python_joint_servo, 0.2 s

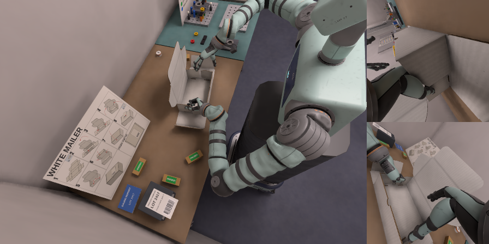R joints 53 64 -52 128 70 -67 62, 431 -119 154, 6 12 -99, 81 58 12, 81, tips 13 -10 103, 18 86 105, 4 90 105. L joints 36 40 -64 116 1 -62 11, 474 72 56, 87 23 -43, -23 97 6, 0, tips 12 -36 104, 14 -45 105, 5 -38 53. Torso joints 306. Base. Camera 228 515 896, 25 -38 -89, -93 -34 -12
right.servo_j([0.925, 1.119, -0.916, 2.233, 1.223, -1.165, 1.075])
right.gripper.move(0.081)
right.move_thumb(0.013, -0.010, 0.103)
right.move_index(0.018, 0.086, 0.105)
right.move_middle(0.004, 0.090, 0.105)
left.servo_j([0.620, 0.698, -1.109, 2.032, 0.016, -1.080, 0.186])
left.gripper.move(0.000)
left.move_thumb(0.012, -0.036, 0.104)
left.move_index(0.014, -0.045, 0.105)
left.move_middle(0.005, -0.038, 0.053)
torso.move(0.306)
base.move(0.000, 0.000, 0.000)

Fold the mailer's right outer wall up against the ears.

right.servo_j([0.904, 1.178, -0.899, 2.145, 1.363, -0.941, 0.692])
right.move_thumb(0.013, -0.011, 0.104)
right.move_index(0.018, 0.089, 0.104)
left.servo_j([0.605, 0.681, -1.114, 2.011, -0.032, -1.078, 0.195])
left.move_thumb(0.019, -0.073, 0.079)
left.move_index(0.022, -0.010, 0.079)
